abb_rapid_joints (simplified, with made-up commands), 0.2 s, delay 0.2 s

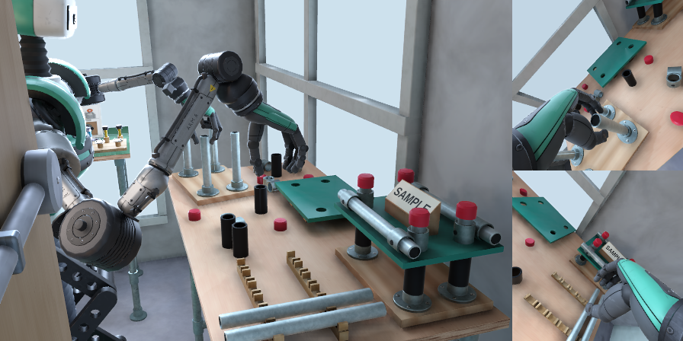R joints 37 56 4 115 63 -101 13, 462 -350 282, 0 0 -100, 99 16 0, 44, tips 15 18 125, 21 77 126, 3 76 126, -13 77 122, -28 79 109. L joints 57 77 -46 131 67 -72 38, 437 234 195, -1 1 -100, -97 24 1, 31, tips 15 -24 125, 24 -70 126, 6 -70 125, -9 -40 66, -21 -39 60. Torso joints 293. Base. Camera 183 -1182 566, 27 91 -32, 96 -29 -3
T_ROB_R: MoveAbsJ [36.9,56.0,3.6,115.3,63.5,-100.7,13.1], v10, fine, tool0;
T_ROB_R: g_MoveTo 43.8;
T_ROB_R: Set_thumb [15.1,17.6,124.7];
T_ROB_R: Set_index [21.4,76.5,125.6];
T_ROB_R: Set_middle [3.4,76.3,125.7];
T_ROB_R: Set_ring [-12.6,76.8,122.0];
T_ROB_R: Set_little [-27.6,78.5,109.1];
T_ROB_L: MoveAbsJ [57.4,77.3,-45.9,130.8,67.1,-71.5,38.0], v10, fine, tool0;
T_ROB_L: g_MoveTo 31.3;
T_ROB_L: Set_thumb [14.8,-23.6,124.6];
T_ROB_L: Set_index [23.8,-69.8,125.6];
T_ROB_L: Set_middle [6.4,-70.0,125.2];
T_ROB_L: Set_ring [-9.5,-40.3,66.1];
T_ROB_L: Set_little [-21.4,-39.1,59.8];
Set_torso [293.1];
Set_base [0.0,0.0,0.0];

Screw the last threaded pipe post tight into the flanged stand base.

T_ROB_R: MoveAbsJ [37.1,56.0,3.7,115.5,63.6,-101.0,13.2], v10, fine, tool0;
T_ROB_R: g_MoveTo 44.1;
T_ROB_R: Set_thumb [15.2,17.4,124.7];
T_ROB_R: Set_index [21.4,77.2,125.5];
T_ROB_R: Set_ring [-12.6,76.3,122.0];
T_ROB_R: Set_little [-27.7,78.6,109.1];
T_ROB_L: MoveAbsJ [63.8,63.5,-52.0,132.4,48.6,-102.7,79.8], v300, fine, tool0;
T_ROB_L: g_MoveTo 18.0;
T_ROB_L: Set_thumb [14.9,-30.6,124.1];
T_ROB_L: Set_index [23.8,-63.8,125.6];
T_ROB_L: Set_middle [6.4,-65.0,125.2];
T_ROB_L: Set_ring [-9.5,-40.3,66.3];
T_ROB_L: Set_little [-21.3,-39.1,59.9];
Set_torso [292.1];
Set_base [-0.1,0.1,0.0];
